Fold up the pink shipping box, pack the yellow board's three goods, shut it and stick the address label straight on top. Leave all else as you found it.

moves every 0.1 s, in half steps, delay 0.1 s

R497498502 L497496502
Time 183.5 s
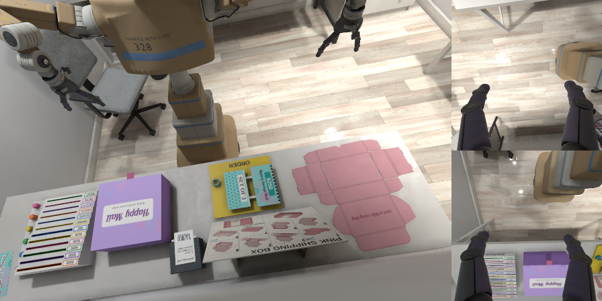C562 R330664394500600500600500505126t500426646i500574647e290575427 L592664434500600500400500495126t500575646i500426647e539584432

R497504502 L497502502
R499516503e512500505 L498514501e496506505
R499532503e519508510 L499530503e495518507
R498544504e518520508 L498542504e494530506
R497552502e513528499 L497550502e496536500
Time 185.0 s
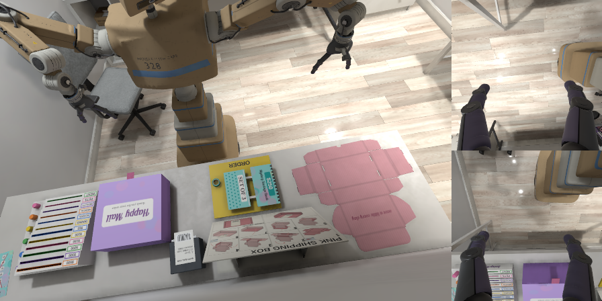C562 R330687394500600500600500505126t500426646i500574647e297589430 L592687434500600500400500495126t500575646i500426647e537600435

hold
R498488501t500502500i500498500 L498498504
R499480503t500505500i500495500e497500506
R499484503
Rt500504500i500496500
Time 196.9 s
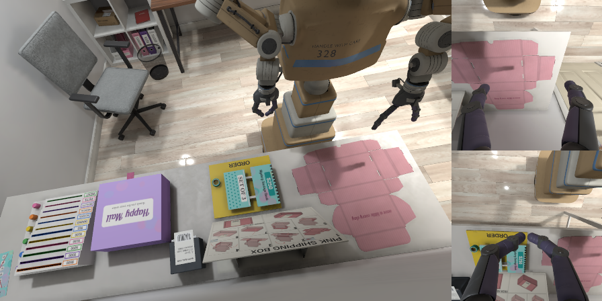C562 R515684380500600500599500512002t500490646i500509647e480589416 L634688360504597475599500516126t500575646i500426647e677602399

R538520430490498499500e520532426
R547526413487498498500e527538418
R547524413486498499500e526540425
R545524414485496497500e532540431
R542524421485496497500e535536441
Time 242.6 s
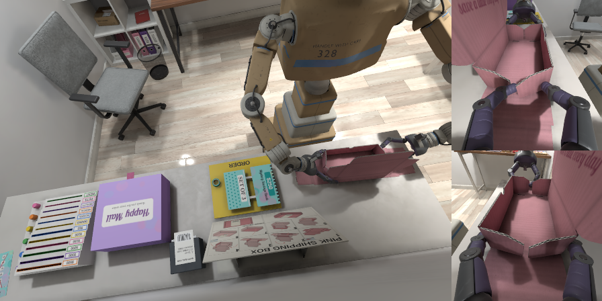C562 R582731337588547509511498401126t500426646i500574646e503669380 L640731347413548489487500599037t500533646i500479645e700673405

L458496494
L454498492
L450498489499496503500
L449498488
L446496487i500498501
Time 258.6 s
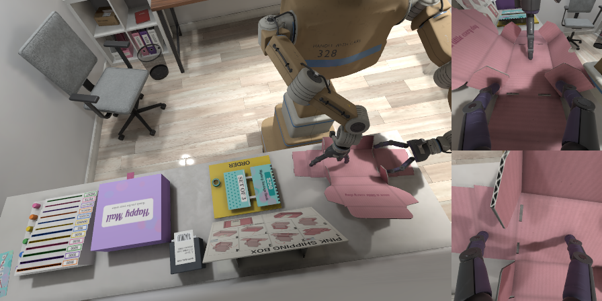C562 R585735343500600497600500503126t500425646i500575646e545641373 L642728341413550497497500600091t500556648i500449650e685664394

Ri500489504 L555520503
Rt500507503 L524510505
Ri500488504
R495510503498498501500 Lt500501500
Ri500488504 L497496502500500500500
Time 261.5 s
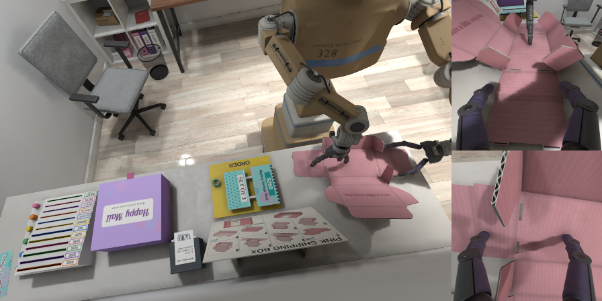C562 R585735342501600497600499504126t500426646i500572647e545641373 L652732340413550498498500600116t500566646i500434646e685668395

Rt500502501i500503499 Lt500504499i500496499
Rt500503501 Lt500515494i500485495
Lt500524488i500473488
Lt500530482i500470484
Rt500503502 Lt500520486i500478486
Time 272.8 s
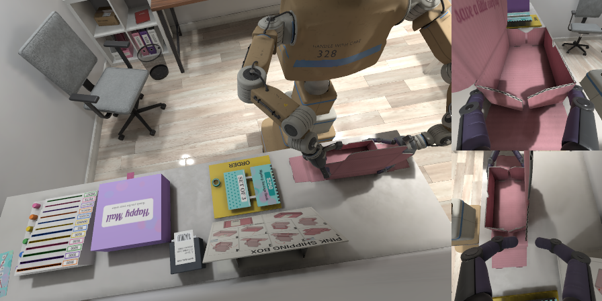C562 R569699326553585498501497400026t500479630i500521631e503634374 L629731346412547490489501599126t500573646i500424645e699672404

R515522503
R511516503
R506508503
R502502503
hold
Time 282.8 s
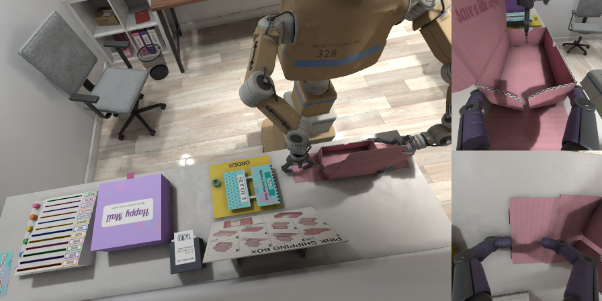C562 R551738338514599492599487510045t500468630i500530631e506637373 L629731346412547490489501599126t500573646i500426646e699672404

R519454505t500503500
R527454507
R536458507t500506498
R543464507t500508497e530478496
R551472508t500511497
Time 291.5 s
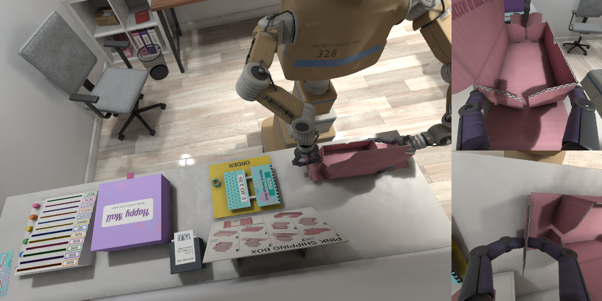C562 R559724338519597488598483512000t500490629i500505630e507629373 L630731346412547490489501599126t500574645i500424645e699672405

R524474505498502520500
R524476505498502517500
R516484504499502510500
hold
Rt500505498i500491494
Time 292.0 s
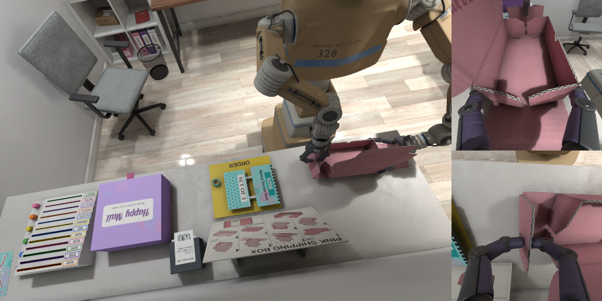C562 R564719339504599486599497510000t500489629i500506631e518625372 L630731346412547490489501599126t500574645i500424645e699672405

R501498502
hold
Lt500491503i500514505
Lt500492503i500513505
Lt500493503i500512505
Li500511504
Lt500493503
hold
Lt500493503i500511505
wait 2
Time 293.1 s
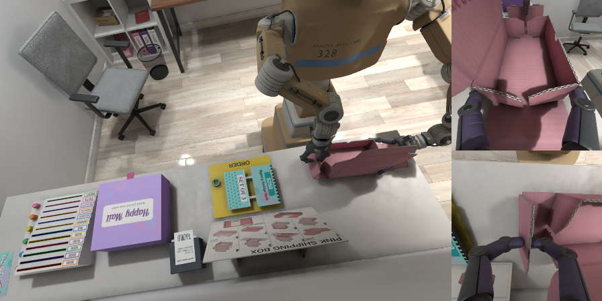C562 R564719339504599486599497510000t500489630i500506631e518625372 L630732346412547490489500599126t500575645i500422645e699672405

R505500504498502508500
R509502504495502519500
R514504504493504525500 Lt500493503
R514504504495504524500
R511504503495504524500
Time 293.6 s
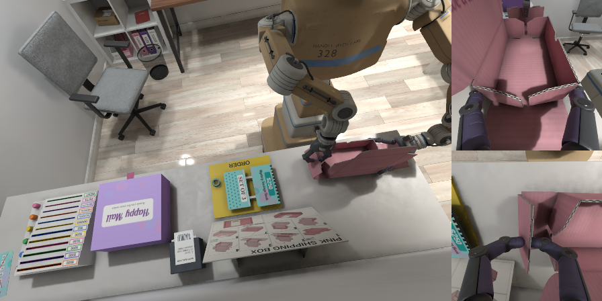C562 R565720339488598483599513508001t500489630i500506632e532625372 L630732346412547490489500599126t500575645i500422645e699672405

R511506503494504522500
R512506505495504519500
R512508505495502515500
R512508505495502512500t500505498i500490492
R512510505494502510500
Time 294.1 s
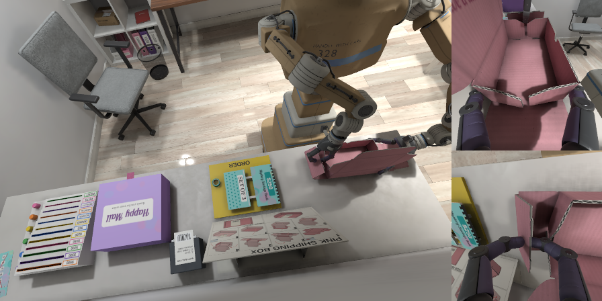C562 R567722339471594479595530504001t500488630i500506632e547628375 L630732346412547490489500599126t500576645i500421645e699672405

R512510505494502510500
R514508504496502509500
R511504503497502506500
hold
R502500503
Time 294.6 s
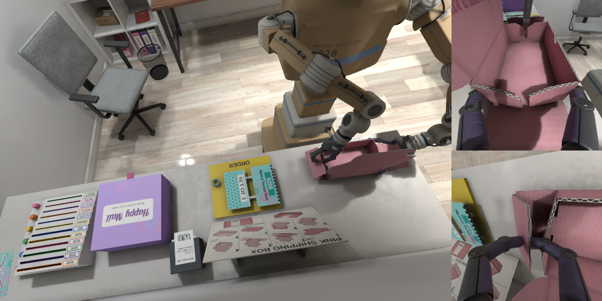C562 R569723339464590477593538501002t500487631i500506632e555632377 L630732346412547490489500599126t500576645i500421644e699672405

hold
hold
R502500503t500509495i500489491
Rt500512494i500485488
R507500505500500496500t500512493
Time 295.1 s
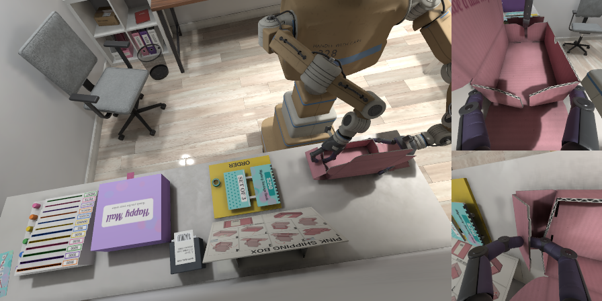C562 R569723339464590477593538501001t500488631i500506631e555632377 L630732346412547490489500599126t500576645i500421644e699672405

R514500504
R516500504499498494500i500485488
R516500504
R516500504500498493500
R516500504
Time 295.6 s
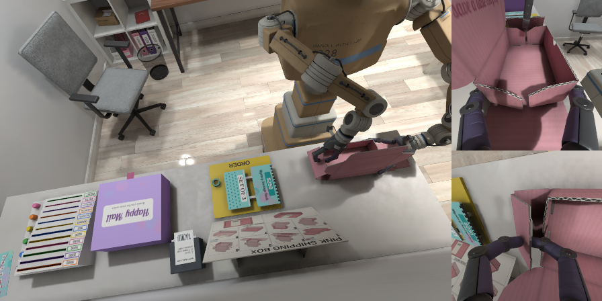C562 R572723339466591476593536502003t500487631i500506632e556632378 L630732346412547490488500599126t500575646i500422645e699672405

R512502505
R506502503500500496500
Rt500512494i500483485
hold
R505502504t500511495i500483486 Li500513505
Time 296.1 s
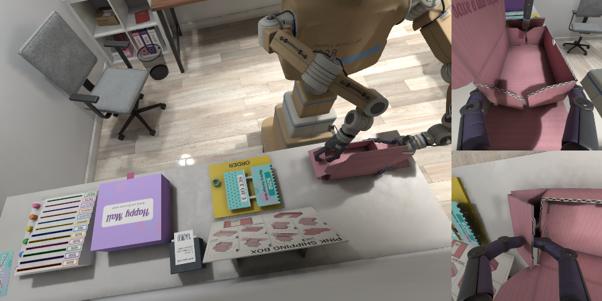C562 R573723339467591475594535502003t500487630i500507633e556632378 L630732346412547490488500599126t500575646i500423645e699672405

R507496505 Lt500489503i500519506
R512488505t500510496i500485487 Lt500488504i500521506
R514484504t500509496
R512484505i500486488
R512484505500500496500t500509497
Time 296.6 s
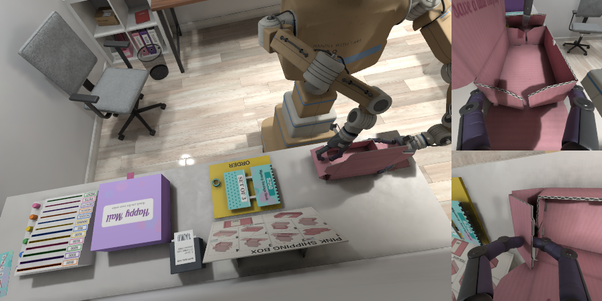C562 R575720340467591475594535502003t500487631i500507632e557630379 L630732346412547490489500599126t500574646i500425646e699672405

R512484505500500493500t500508497i500487489
R511484503500498493500
R509484504500498493500e493486500
R509486504500498493500e493488500
R509488504501500490500e492490498
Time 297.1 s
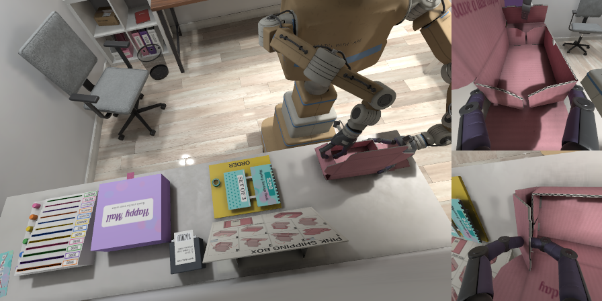C562 R578716340471592475595530503001t500488631i500506631e556626379 L630732346412547490489500599126t500574646i500425646e699672405

R509488504501498490500e492488498
R509488504500498493500e492494498
Re495498499
R501496502501500497500i500489492
hold
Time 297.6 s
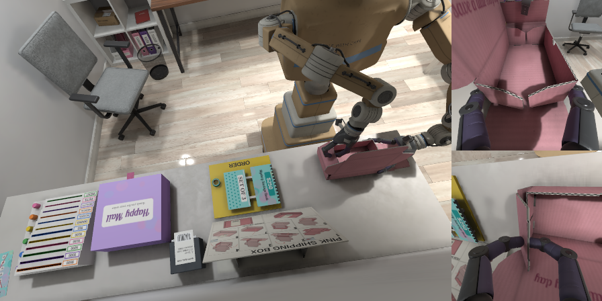C562 R580714340476594476596526504001t500488631i500505630e555625378 L630732346412547490489500599126t500574646i500425646e699672405

hold
R499498503499500498500t500505498i500492494
Rt500502499i500497498
Rt500499500i500501500
Rt500497500i500503500
Rt500495500i500505500
Rt500484500i500519499
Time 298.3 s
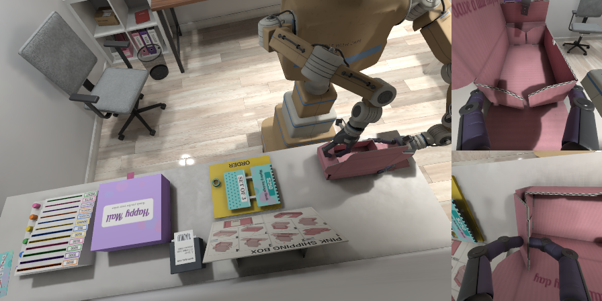C562 R581714340476594476597525504006t500485631i500508631e554624378 L630732346412547490489500599126t500574646i500425646e699672405

Rt500484500i500516500
Rt500486499i500511500
Rt500498499
Rt500504499
Rt500506499
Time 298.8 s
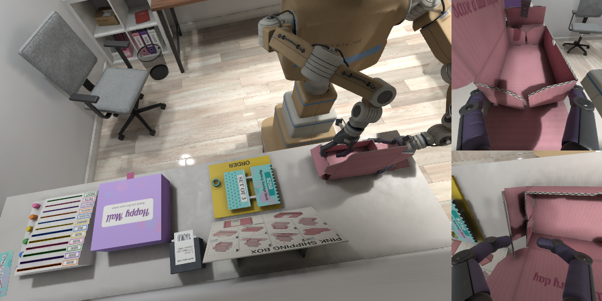C562 R581714340476594476597525504038t500469631i500523631e554624378 L630732346412547490489500599126t500574646i500425646e699672405

Rt500505500
R494498501501500497500t500504500
R480498498503496482500
R467498496504492467500
R459498493507492459500
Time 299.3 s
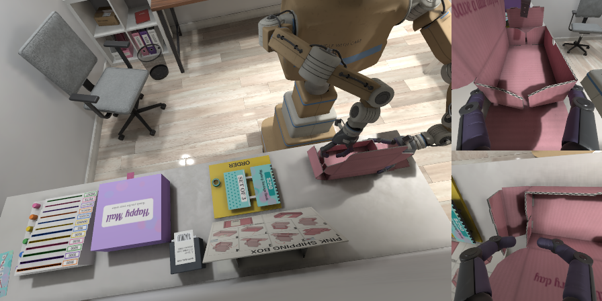C562 R579714340485596476598517506031t500476630i500524631e541623374 L630732346412547490489500599126t500574646i500425646e699672405

R459496493507492457500
R453492490510490453500e348506497
R444486486510490453500e348514513
R434482482508490454500
R432486482508490458500
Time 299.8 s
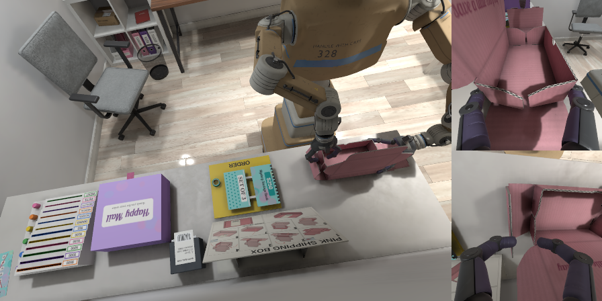C562 R567712337526595484596477514031t500476630i500524631e502625375 L630732346412547490489500599126t500574646i500425646e699673405

R429496481504494467500
R427508482499496478500
R439520486496496484500
R458534492495498487500
R476548495492498491500
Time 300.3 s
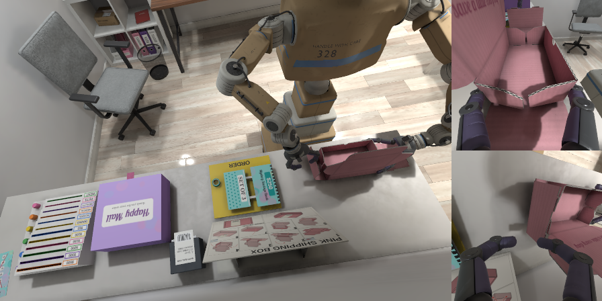C562 R551714332548587486587455519031t500476630i500524631e483634383 L630732346412547490489500599126t500574646i500425646e699673405

R490554499492500493500
R498536501495500496500
hold
R501498502
hold
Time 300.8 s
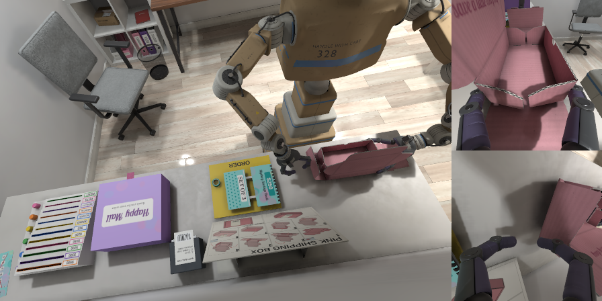C562 R549724331552584483585452521031t500476630i500524631e482639384 L630732346412547490489500599126t500574646i500425646e699673405

hold
hold
hold
R501496502
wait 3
R517502506500496488500
R533506509501494478500
R539508508501492474500
R539508508501492474500
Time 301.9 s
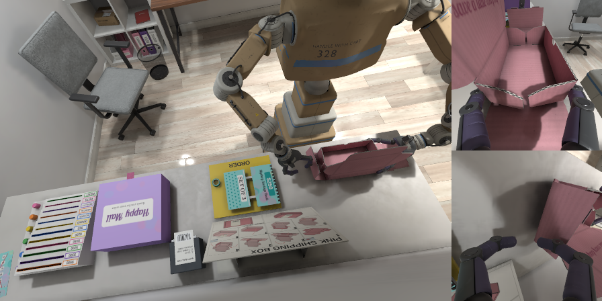C562 R554725332560578485579443523031t500476630i500524631e482644384 L630732346412547490489500599126t500574646i500425646e699673405

R540506509502494480500e516524491
R542504508502498487500e521512488
R543502507e523512487
R542500508499500498500e523510487
R542496508499500503500
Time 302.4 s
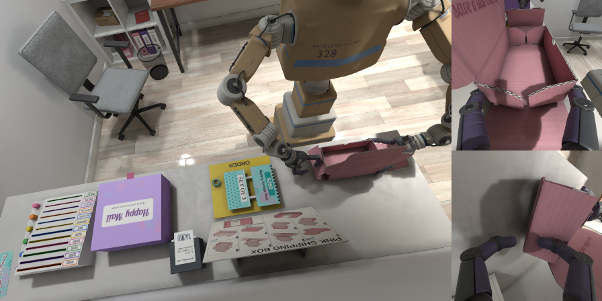C562 R565726333570570488571434525030t500476630i500523630e486648382 L630732346412547490489500599126t500574646i500425646e699672405

R543492507500502507500
R546490508497504515500
R545492506497506523500
R545496506496506525500
R542500506497508527500
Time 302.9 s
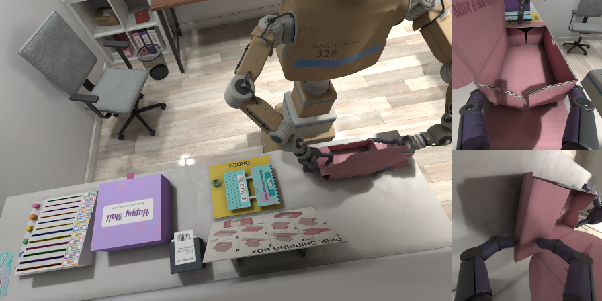C562 R576725334561578485579443524031t500476630i500523630e496644376 L630732346412547490489500599126t500574646i500425646e699672405

R530504504495508531500
R516506500493508532500
R509510499495508531500t500501499i500497499
R506516499495510531500t500504498i500494498
R503522498498508529500
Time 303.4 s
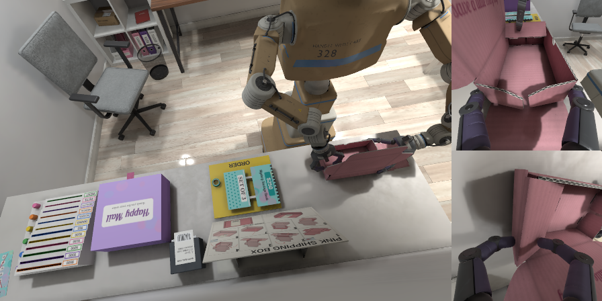C562 R581728334536591478593467519032t500474630i500523630e513639371 L630732346412547490488500599126t500574646i500425645e699672405

R500526500501506525500
R497526499501506522500
R496532500501506522500
R494538501504506523500i500497504
R491540501505504520500
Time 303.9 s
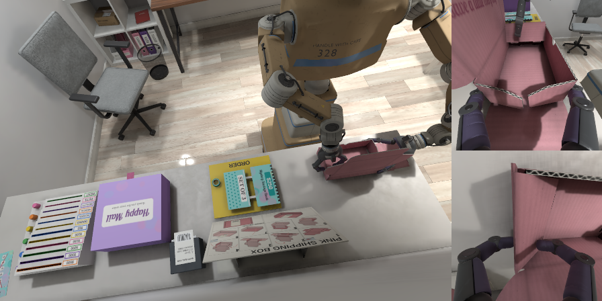C562 R582731334516596476598487514030t500474629i500521622e528638370 L630732346412547490489500599126t500574646i500424645e699672404

R489538502503502514500
hold
R488532503500502504500
Re513512502
hold
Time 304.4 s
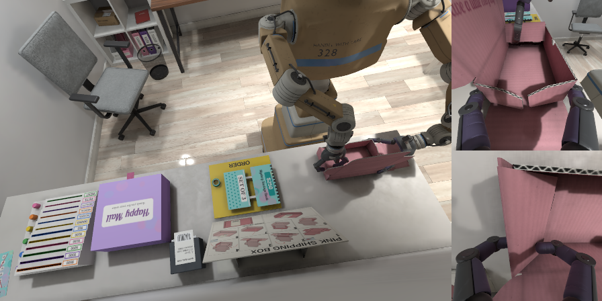C562 R582732334509597478599494511030t500473629i500520617e533638371 L630732346412547490489500599126t500573646i500424645e698672404

hold
hold
Re497538499
Re488554500
Re491558501
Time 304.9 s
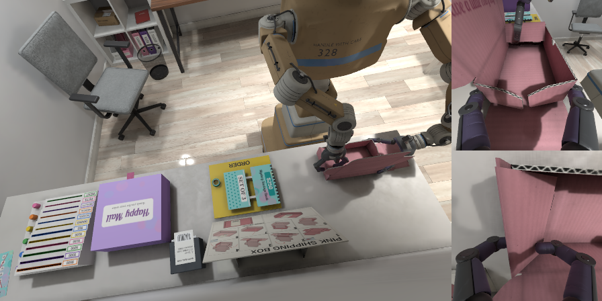C562 R582732334509597478599494511030t500473629i500519617e532641371 L630732346412547490489500599126t500573646i500424645e698672404

Re490554503
R485528502e493556504
R484514504499498498500
R484498504498498497500
R484484504497500502500
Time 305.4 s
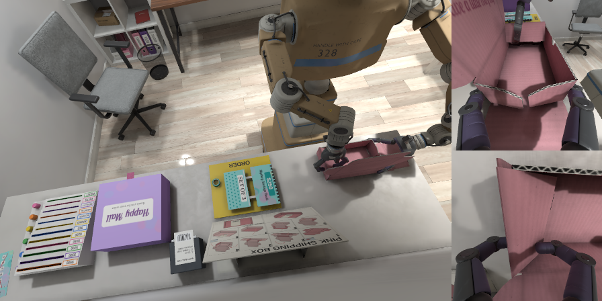C562 R582731334511597477599492512030t500473630i500520620e527648371 L630732346412547490489500599126t500574646i500424645e699672404

R489476504495502512500
R495478503494504517500t500503499i500495502e542470501
R498480501495506519500t500502500i500494499e558462504
R501486502498506520500t500503500i500494498e559474510
R501490502498506520500t500504499i500494497e563488513
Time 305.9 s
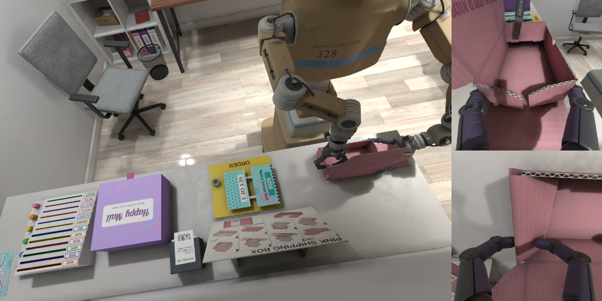C562 R580726334497596474599506509025t500476630i500518628e537641371 L630732346412547490489500599126t500574646i500425645e699673405

R501494502498504517500i500495498
R501494502498504517500t500504499i500498500
R505496501497504518500t500503499i500500502
R508496502497504518500i500501503
R506500503498504517500i500503504
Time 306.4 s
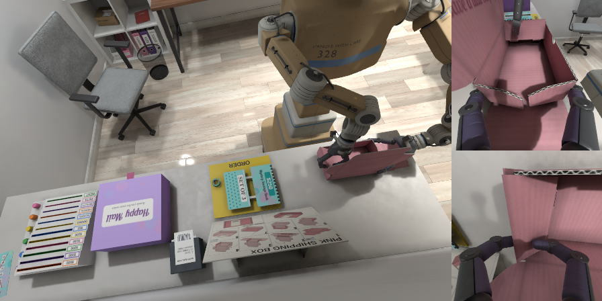C562 R581725333482594472598521505024t500475632i500515626e552640375 L630732346412547489488500599126t500574646i500425645e700673405

R503502505498504517500
Rt500505497i500504503
hold
hold
R499502505500498493500t500505497
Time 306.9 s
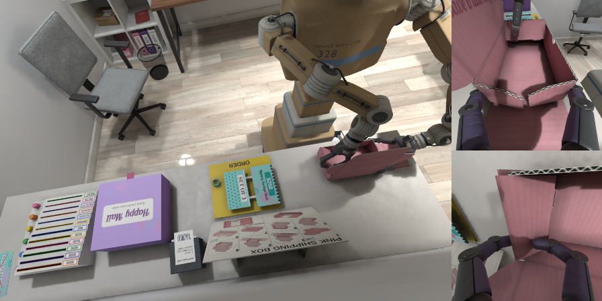C562 R581725333473592472596529502026t500473633i500516627e559642379 L630732346412547489488500599126t500574646i500425645e700673405

R499502505502496483500i500504503e454486476 Li500520506
R496502505503494477500
R497502506503494477500e439480478
R498504508503494477500
R500502507503494477500
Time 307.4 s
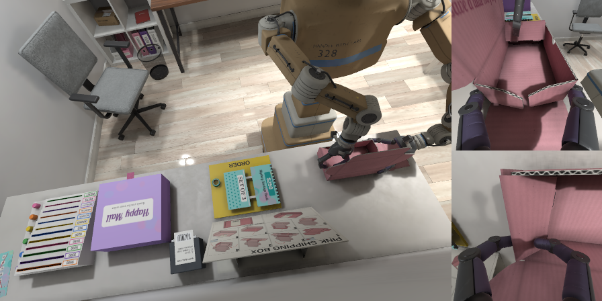C562 R581726334488595472599514507029t500474632i500519630e544638373 L630732346412547489488500599126t500574646i500425645e700673405

R499500505503494477500
R499498505504494475500t500502498i500504501
R499498505504492475500
R500498504502494480500t500502499
Rt500503499
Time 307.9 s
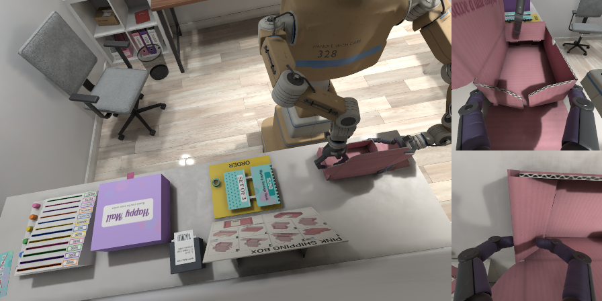C562 R581727334509596475599494512032t500474630i500523631e527639370 L630732346412547490489500599126t500574646i500425645e700673405

hold
R499498503t500504499 L499496503
hold
hold
Rt500503499
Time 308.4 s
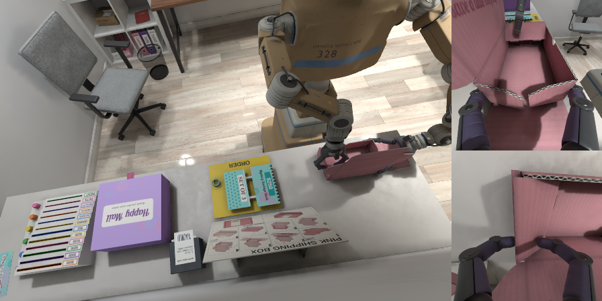C562 R581727334512596475599491513031t500476630i500523631e527639370 L630732346412547490489500599126t500574646i500425645e700673405

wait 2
R500496504500498493500 L495500503
R500494504502496480500 L493504504
R499494505502494476500
R499496505502494476500
R499496503502496483500 L493504504
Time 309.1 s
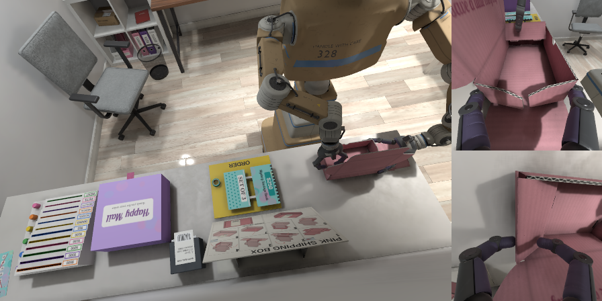C562 R581726335526594477596477516031t500475630i500523631e516641371 L630732346412547490489500599126t500574646i500425645e699673405

Rt500504499
R502498503501498497500
hold
hold
R498494504500502507500
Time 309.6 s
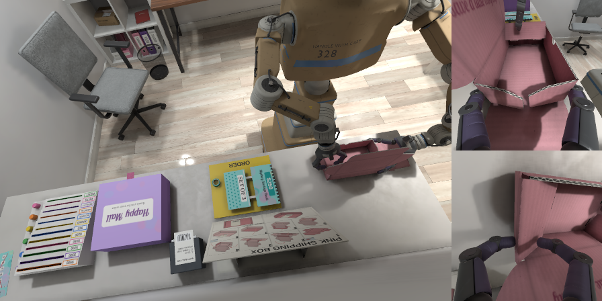C562 R581726335530593478595474517031t500475630i500523631e513642371 L630732346412547490489500599126t500574646i500425645e699673405

R495490503499504514500
R496484500497506518500
R500480500498506520500
R505484501498504517500
R513492502500504512500t500501499
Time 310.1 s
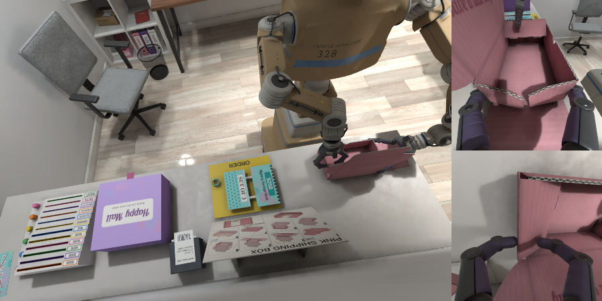C562 R581723335515596476598488514029t500477630i500523631e523637370 L630732346412547490489500599126t500574646i500425645e699673405

R515498503499502505500
R516498504
R512498505
Rt500506499
R509498504t500508498
